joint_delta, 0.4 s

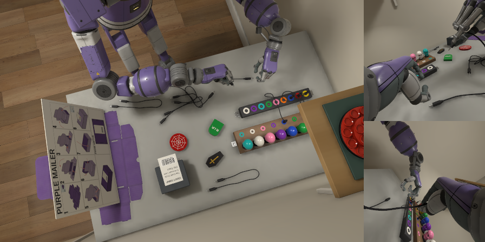R joints 55 19 -59 104 28 -27 -13, 491 148 154, 57 42 -71, 12 81 58, 0, tips 15 38 125, 16 57 126, 7 45 63, -10 43 56. L joints 40 41 -5 79 86 -66 -37, 524 288 81, 1 -40 -92, -84 50 -23, 10, tips 17 -29 107, 18 -65 108, 6 -44 74, -10 -41 66. Torso joints 468. Base. Camera 711 -257 1181, -19 14 -97, 58 81 1

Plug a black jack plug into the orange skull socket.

R448479549525440446538500t502519493i503481493m500500500r500499501 L489532409589276549602501t500500500i500500500m500500500r500500500 B500500500
